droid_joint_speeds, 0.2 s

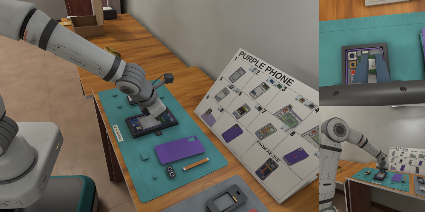R joints -1 11 113 27 26 -41, 618 56 30, 52 21 -83, 37 -93 0, 12. Torso joints 280. Base. Camera 529 -441 513, 9 75 -66, 100 -7 6

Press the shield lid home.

[0.00, -0.09, -0.06, -0.12, 0.13, 0.13, 0.90, 0.000, 0.000, 0.000, 0.00]
